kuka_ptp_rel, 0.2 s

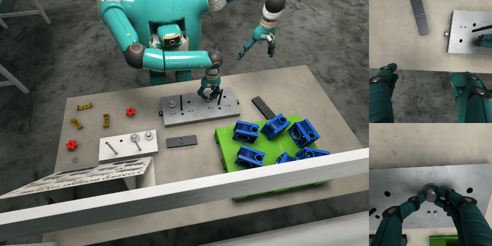R joints 98 7 -79 76 85 -84 -1, 380 157 59, 0 0 -100, -1 100 0, 17, tips 0 -18 145, 12 17 146, -12 14 146. L joints 88 113 -68 130 -70 86 -52, 305 380 221, 0 0 -100, 0 -100 0, 126, tips 0 75 145, 12 -74 147, -12 -74 147. Torso joints 472. Base. Camera 949 -52 822, -50 7 -87, 17 99 -1

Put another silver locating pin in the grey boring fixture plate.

R: GRIP(29.1)
R: SET_thumb({thumb_x 0.0, thumb_y -6.5, thumb_z 0.0})
R: SET_index({index_x 0.0, index_y 6.6, index_z -0.2})
R: SET_middle({middle_x 0.0, middle_y 8.8, middle_z 0.0})
